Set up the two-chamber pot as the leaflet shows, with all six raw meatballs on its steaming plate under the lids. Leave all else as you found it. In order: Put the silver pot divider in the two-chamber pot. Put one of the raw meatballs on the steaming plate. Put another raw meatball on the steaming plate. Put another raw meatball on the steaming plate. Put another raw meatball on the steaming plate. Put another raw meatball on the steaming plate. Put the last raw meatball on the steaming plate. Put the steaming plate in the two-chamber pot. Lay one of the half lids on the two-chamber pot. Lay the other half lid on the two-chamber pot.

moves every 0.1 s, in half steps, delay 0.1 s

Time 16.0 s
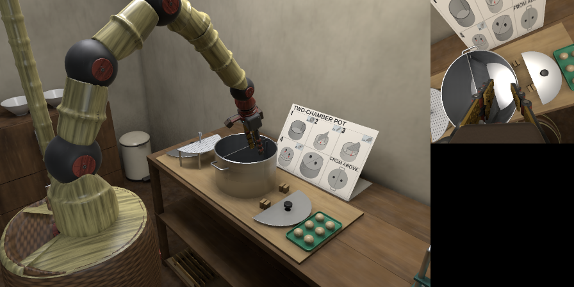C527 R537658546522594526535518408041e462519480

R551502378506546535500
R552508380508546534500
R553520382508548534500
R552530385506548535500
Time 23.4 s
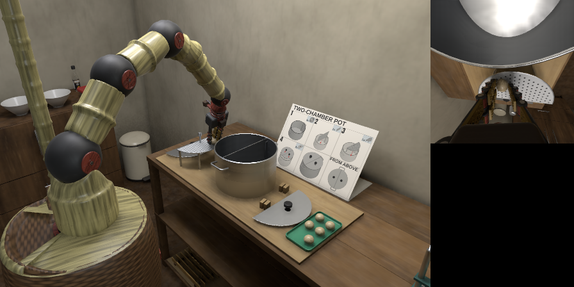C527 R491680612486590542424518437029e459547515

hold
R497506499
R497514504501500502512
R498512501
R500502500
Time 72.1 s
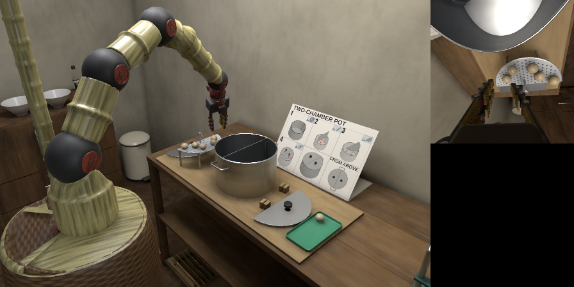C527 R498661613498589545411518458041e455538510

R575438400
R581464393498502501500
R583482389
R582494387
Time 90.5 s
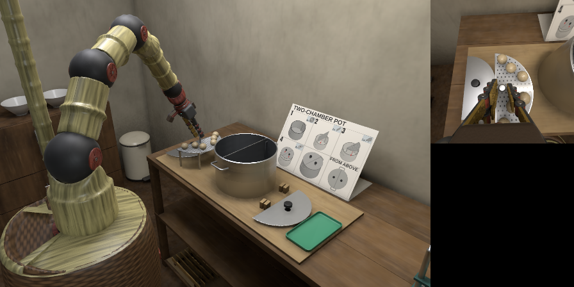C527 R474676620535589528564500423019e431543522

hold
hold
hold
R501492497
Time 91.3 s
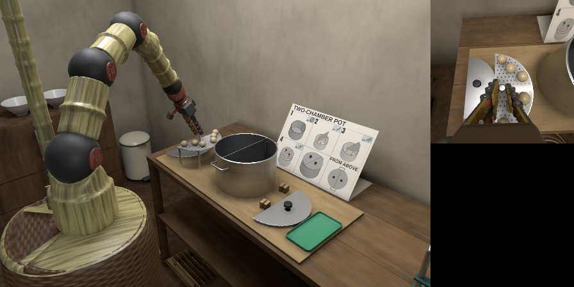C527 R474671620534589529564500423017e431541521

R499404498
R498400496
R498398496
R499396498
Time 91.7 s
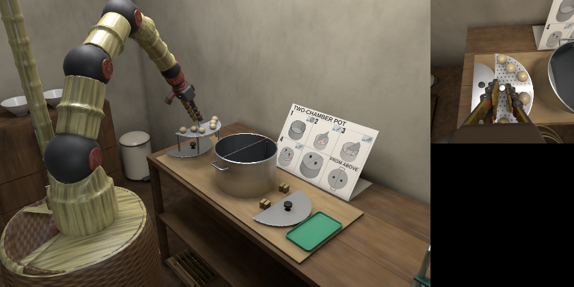C527 R474652620534589529564500423017e430531515

R498396496
R502398495
R519410479
R537426462
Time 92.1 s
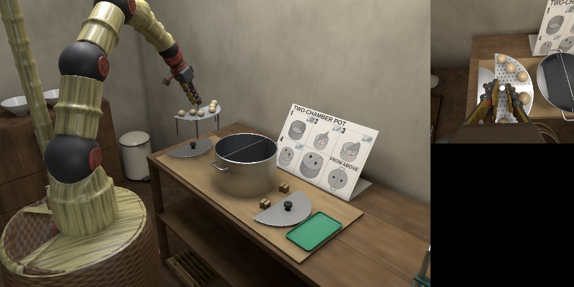C527 R474632620535589529564500423017e428522508

R554454442
R563478433
R567492428
R567494428
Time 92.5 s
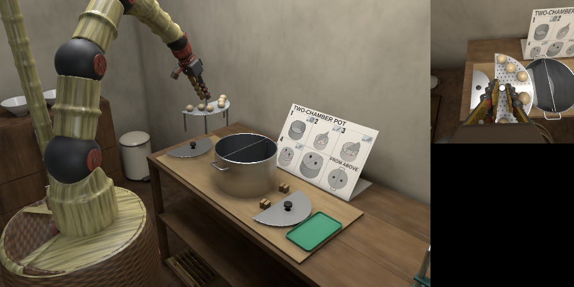C527 R486625608534589529564500423017e431515498

R565494429
R565494429
R567494428
R567494428
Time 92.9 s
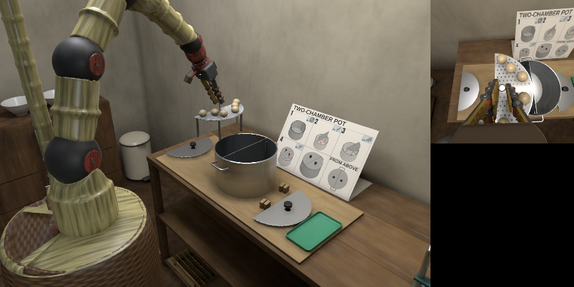C527 R501625593534589529564501423017e436511490

R567494428
R567496428
R567494428
R566494431
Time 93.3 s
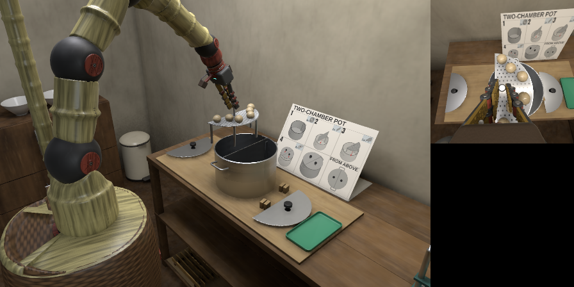C527 R515625578534589529564500423017e441508482

R563498433
R556502438
R538514456
R519524475
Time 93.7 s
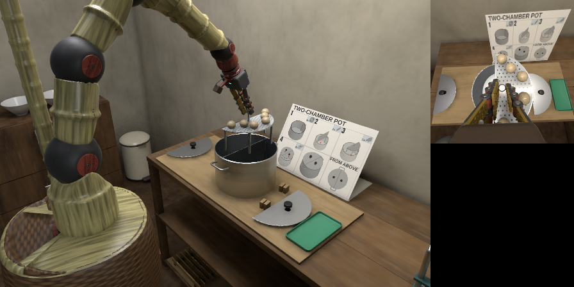C527 R528626565534589529564500423017e446507477

R504520491
R500504496
hold
hold
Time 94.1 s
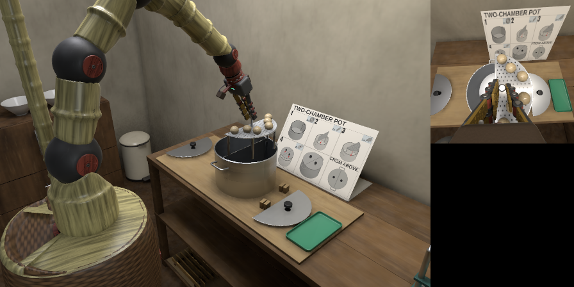C527 R530630564535589528564500423017e448508477

hold
hold
hold
R497510499
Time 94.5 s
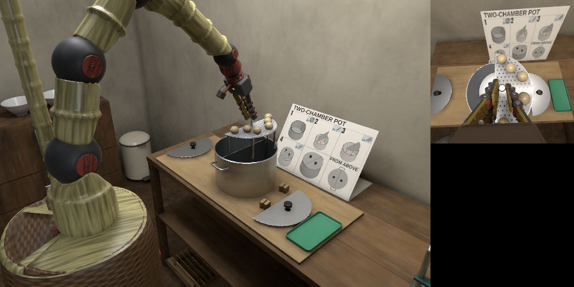C527 R530630564535589528564500423017e448508477

R497528499499502498500
R499550498
R499562498
R498572496
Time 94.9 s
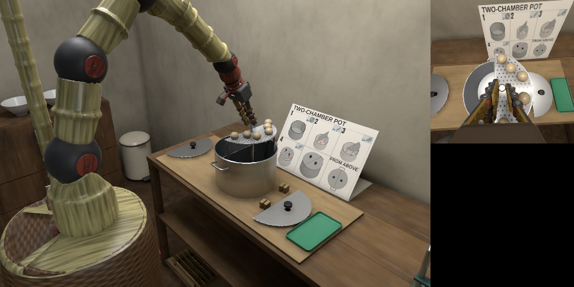C527 R530638564535589528563499422017e450511480

R500574496
R497564495
R498550496
R498538496
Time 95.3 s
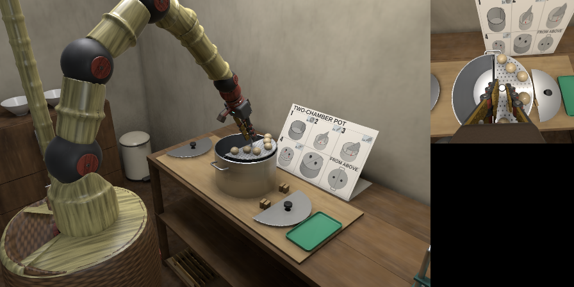C527 R530654564535589528563499422017e455518485

R498534496
R497540495
R500546496
R501548497
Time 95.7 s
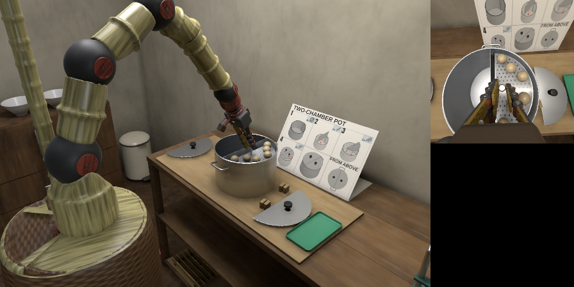C527 R530663564535589528563499422017e458523489

R499546498
R498538496
R498526496
R498510496
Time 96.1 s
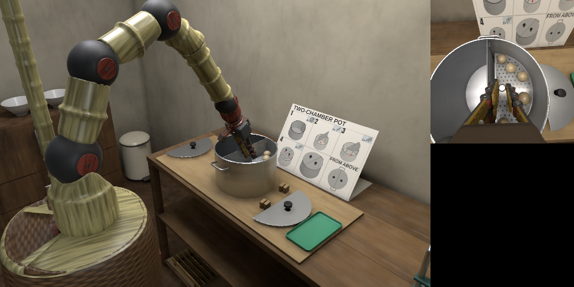C527 R530674564535589528563499422017e460530492

hold
hold
hold
R499498498500500500510
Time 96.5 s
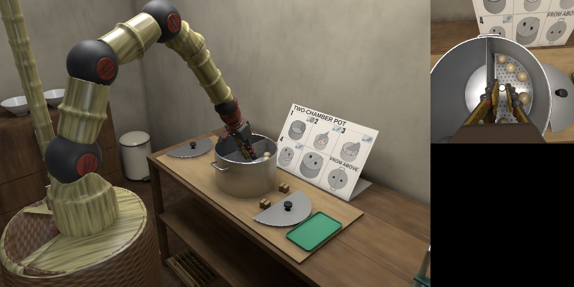C527 R530675564535589528563500422017e461532492

R499498498500500500507
hold
hold
hold
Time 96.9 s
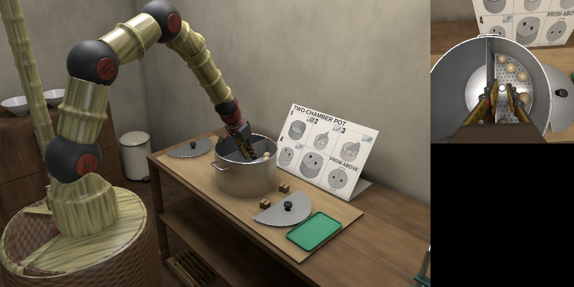C527 R530675564535589528563499422024e461532492

R498496496
R498482496
R498458496
R498428496502502499500
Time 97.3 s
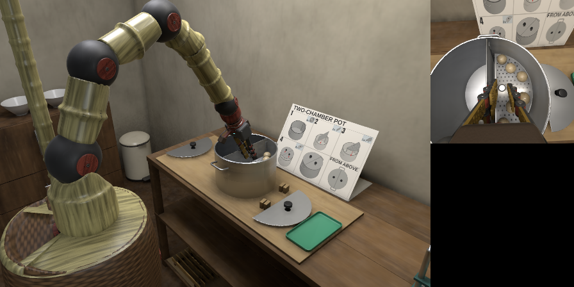C527 R530673564535589528563499422024e461531492

R498408492500508500500
R511412472500516500531
R533438436500526500500
R550472403498532501500
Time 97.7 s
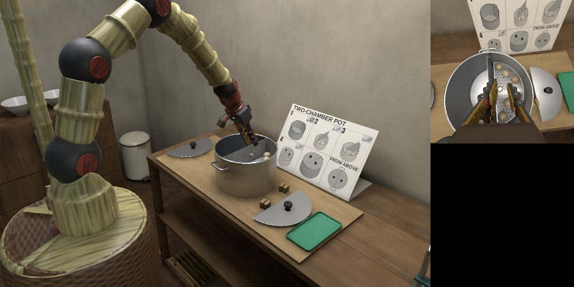C527 R532656560538589526557500418024e456521486

R563490388500532500500
R565498385500532500500
R564502381500532500500
R560514387499532498500
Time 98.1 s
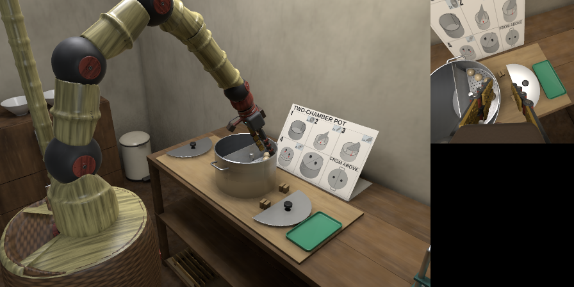C527 R545655537542589517536500407050e458518477

R556538394499532498500
R546570417499524498500
R529602450499512498500
R513616478e551584526
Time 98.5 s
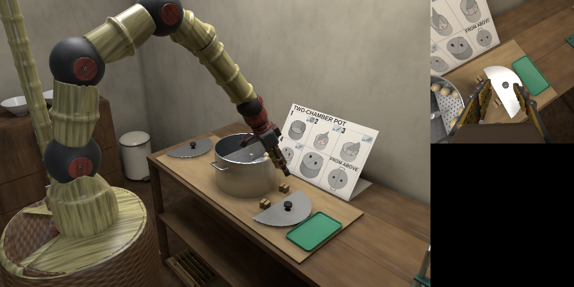C527 R555666518544589509518501402055e465524471

R503614492
R499594498499500498500
R496570497
R496538497
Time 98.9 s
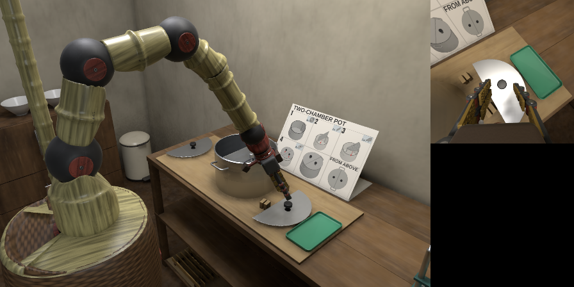C527 R556688516544589507517500401055e472540475

R496516497
hold
hold
hold
R497498499
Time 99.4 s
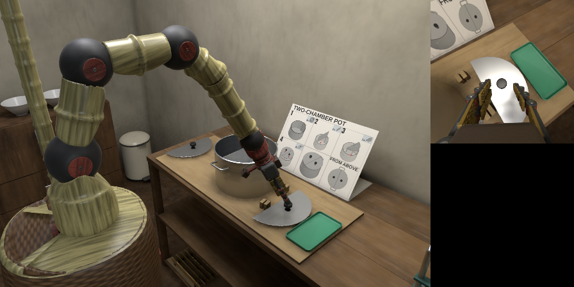C527 R556692516545589507517500401055e472545475

R497498499
R497498499
R497498499
hold
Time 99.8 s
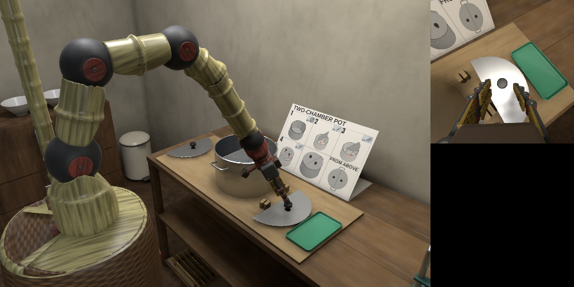C527 R556692517545589508517500401055e472546475

hold
hold
R504510498
R509524500
R513532500
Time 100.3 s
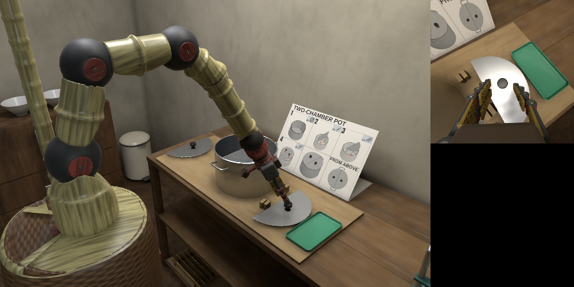C527 R556693517545589508517500401055e473547476

R513530500
R511528499
R506524499502500499460
R504510500502500499460
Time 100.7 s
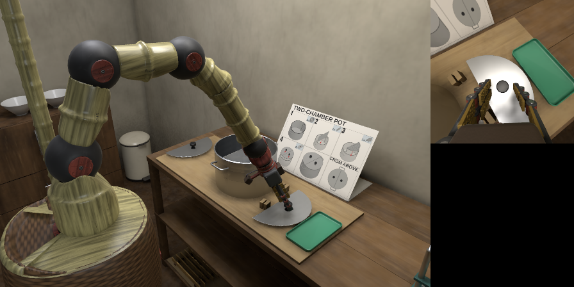C527 R559701517545589507517500401055e476553477

R501500497500500500460
hold
hold
R499496498502500499460
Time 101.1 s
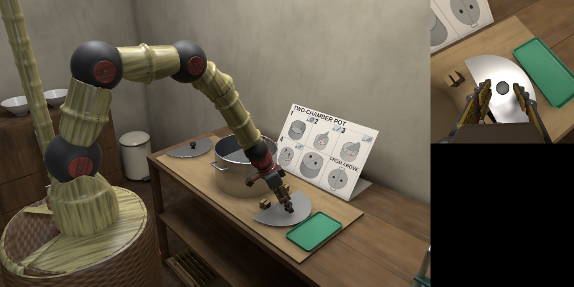C527 R560702517545589507517500401054e477555477

R499496498502500499460
R498498496500500500460
hold
hold
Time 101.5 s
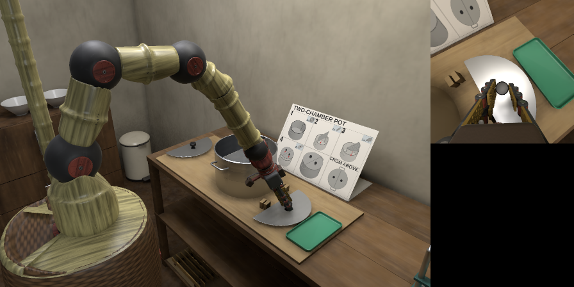C527 R560702517545589508517500401031e477555477

hold
hold
R498494496
R498478496
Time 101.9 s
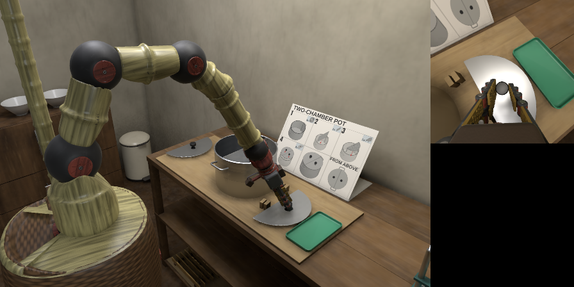C527 R560702517545589508517500401030e477555477

R500456496
R501430497
R496414497
R492396506
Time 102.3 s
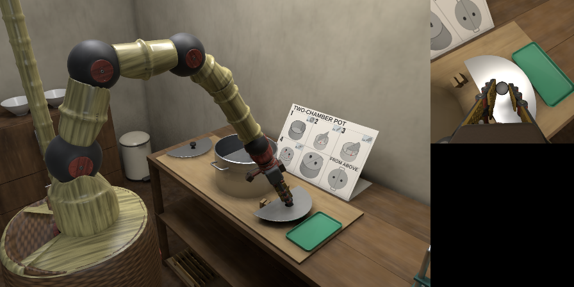C527 R560695517545589508517500401030e475549476

R487382515
R484374521
R480374528
R470384542
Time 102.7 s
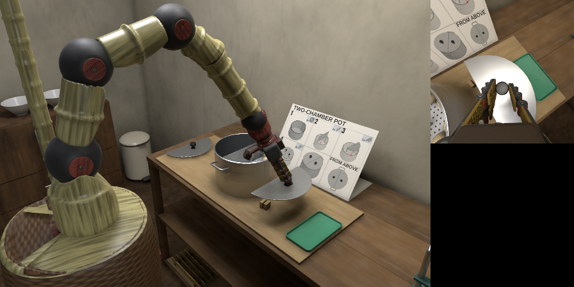C527 R558672520545589508517500401030e469530474

R459402561500502500500
R445440583
R436474601
R430494606501500502500
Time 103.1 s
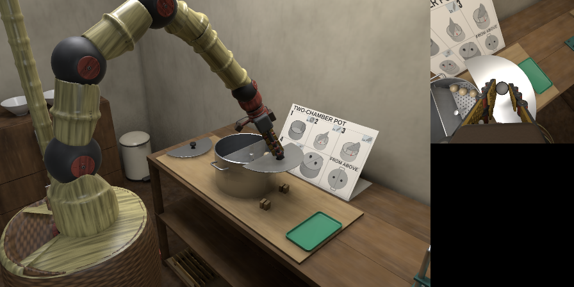C527 R550652532545589507516500401030e459520476

R433496603
R443498587
R453506566
R469518540
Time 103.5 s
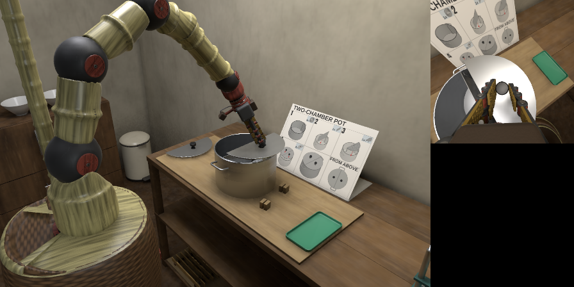C527 R537653554545589506515499401030e454523486

R485526519
R495520503
hold
hold
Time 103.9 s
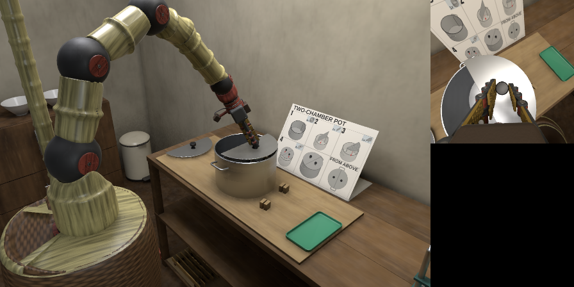C527 R533658561545589507516500401030e454526491

hold
R499494498
hold
R501494497
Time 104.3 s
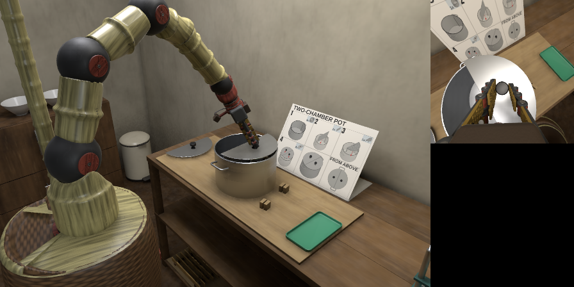C527 R532658561545589507516500401030e453526491

R503494496
hold
hold
hold
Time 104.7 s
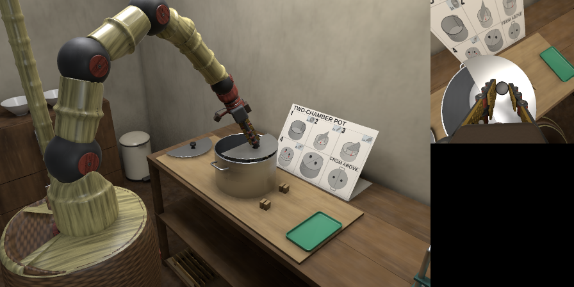C527 R533658561545589507516500401030e454526491

R497498495504502503500
R497500495508502507500
R501504493510502506500
R502506495506500504500
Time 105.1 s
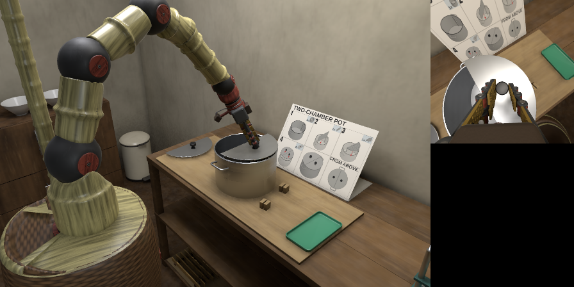C527 R533658560542590510515504401030e454526490

R501506493
R503502492
R501502493499500498500
R498502496496500496500
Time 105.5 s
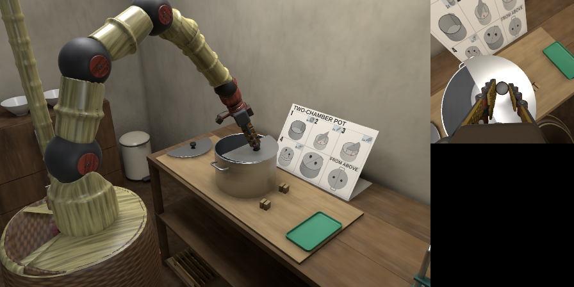C527 R534660559541590512515506401030e456526490

R496504500492500493500
R496504500493500495500
R497502499
hold
